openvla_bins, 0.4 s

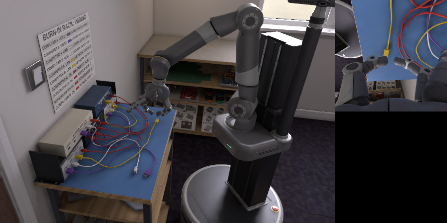R -64 14 1325, -13 83 53, -98 -19 6, 13, tips 0 -20 158, 30 125 157, 0 17 160, -30 124 158. Base. Camera 756, 3 -85 -52

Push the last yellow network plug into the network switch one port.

126 154 119 128 128 128 23 128 128 128 128 128 128 128 128 128 128 128 128 128 128 128
